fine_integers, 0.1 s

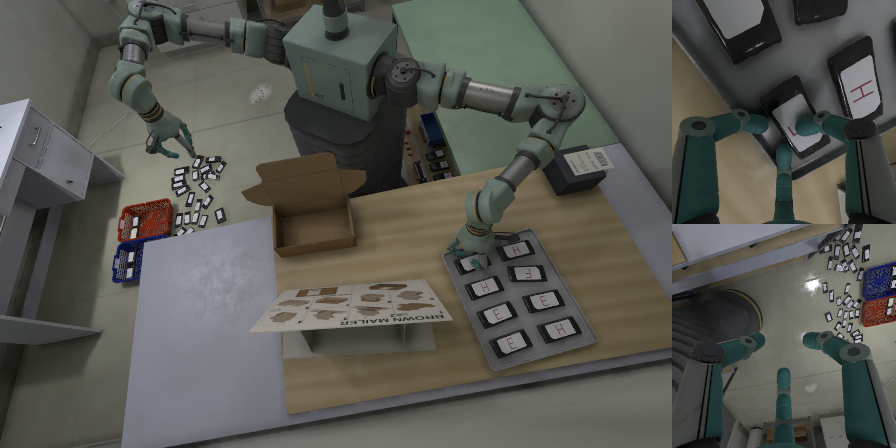R 464 -316 1059, 0 0 -100, -6 -100 0, 50, tips 0 -33 147, 28 16 147, -29 16 147. L 294 571 859, 12 16 -98, 65 74 20, 32, tips 0 22 133, 24 -13 132, -19 -11 133. Base. Camera 699 496 1785, -30 -32 -90, -52 85 -13
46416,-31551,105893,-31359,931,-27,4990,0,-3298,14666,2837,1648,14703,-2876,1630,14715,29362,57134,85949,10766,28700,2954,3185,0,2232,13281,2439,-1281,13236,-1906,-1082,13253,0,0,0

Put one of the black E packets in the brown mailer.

46495,-31469,105884,-31365,929,-13,5021,0,-3398,14681,2818,1666,14753,-2916,1637,14701,29579,57292,85556,10754,28540,2956,2423,0,2012,13278,1951,-1151,13235,-1506,-882,13253,-1,12,-5
